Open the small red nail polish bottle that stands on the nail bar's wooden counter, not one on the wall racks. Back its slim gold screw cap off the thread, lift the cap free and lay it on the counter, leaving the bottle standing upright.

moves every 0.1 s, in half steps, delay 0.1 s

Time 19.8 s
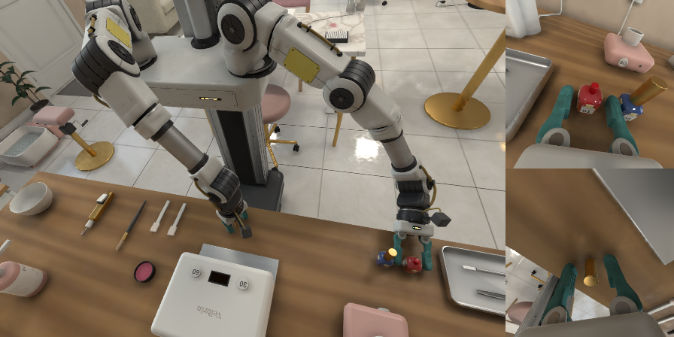C552 R469657323500600500429500429040e424548354 L575656289476536410403500525047e542578363

R497432500 L510482546511500496500
R497422503491500492500 L514474557515500495500
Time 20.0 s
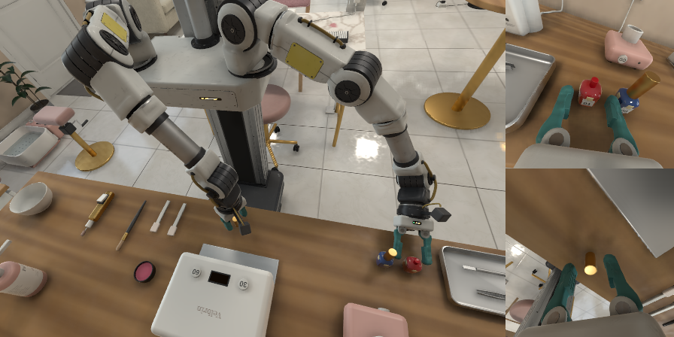C552 R468651322500600500429500429040e423543354 L576655293477540411403500525047e545572363

R496418507479500484500 L514468563518500495500
R494424510470500479500 L512460562520500496500e517418505
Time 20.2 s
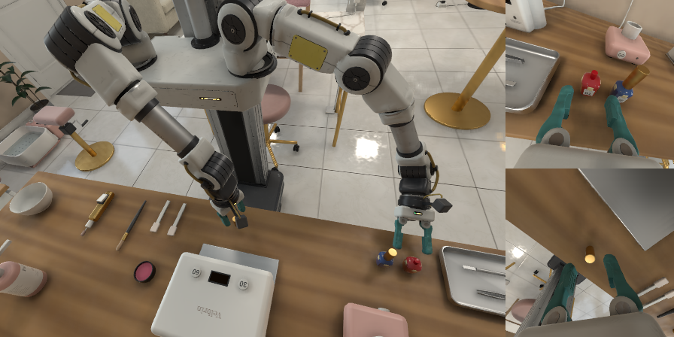C552 R468645323503600496429499429040e422538354 L578653298478544413403500525047e546568363

R492430512467500479500 L514454557520502496500e512420508
R492446512470500479500e550414565 L510454546517502496500
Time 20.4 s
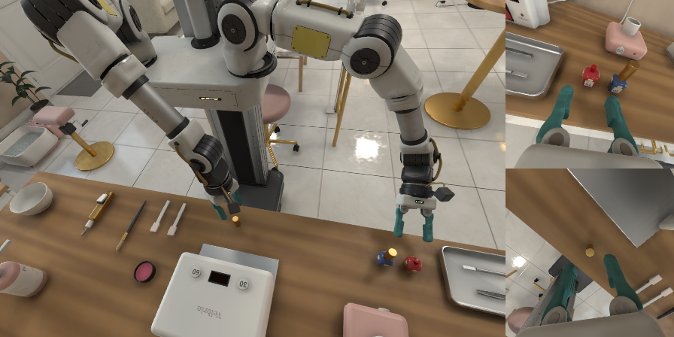C552 R467636324512598481429495430040e422522360 L579648305479551417403500525047e549556364

R491466516473500482500 L508462534514502496500
R495472509478500483500 L504472520510500498500
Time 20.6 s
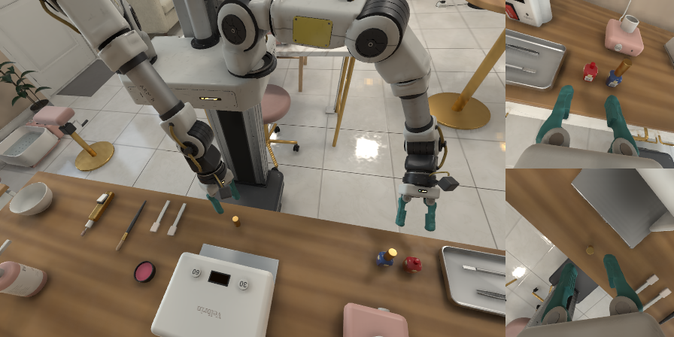C552 R467632324517595474429494430040e425518364 L580645308480555419403500525047e549552364

R499478504485500490500 L502484510
hold
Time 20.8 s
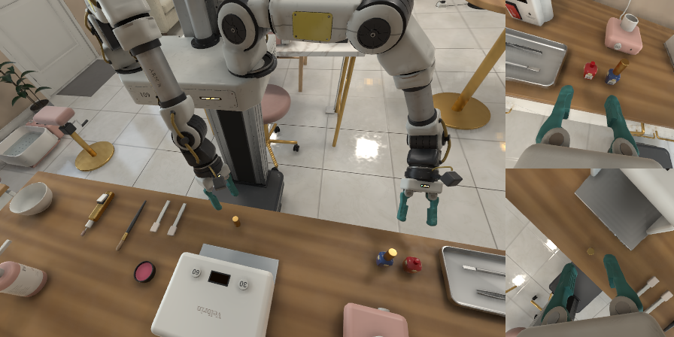C552 R467629325523592467428493431040e438513375 L581642310480557421403500525047e549547363

hold
hold
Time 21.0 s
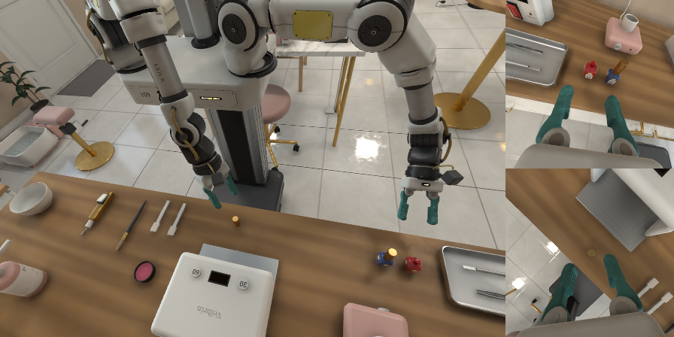C552 R467629325523591466428493431040e439513376 L581642310480558421403500525047e548547363

hold
hold
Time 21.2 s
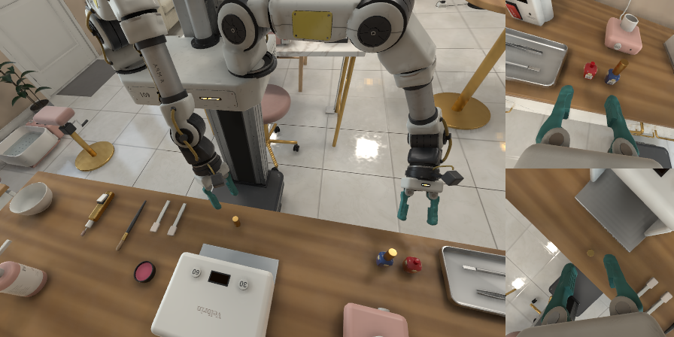C552 R466629325523591466428493431040e439513376 L581642309480558421403500525047e548547363

hold
hold
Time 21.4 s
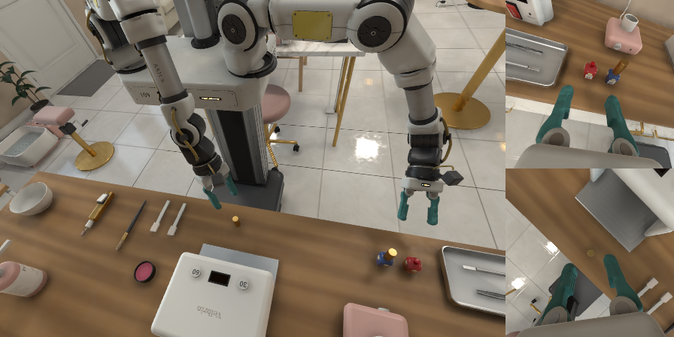C552 R467629325523591466428492431040e439513376 L581642310480558421403500525047e548547363

hold
hold
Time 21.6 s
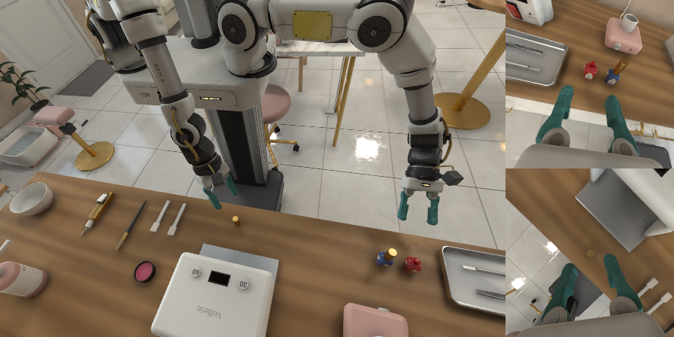C552 R467629325523591466428492431040e439513376 L581642310480558421403500525047e548547363

hold
hold
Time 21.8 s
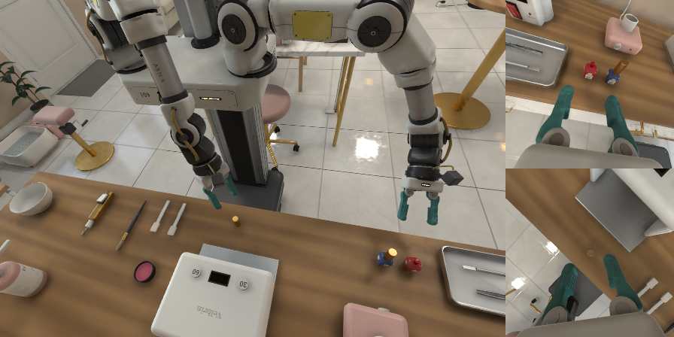C552 R467629325523591466428492431040e439513376 L581642310480558421403500525047e548547363

done
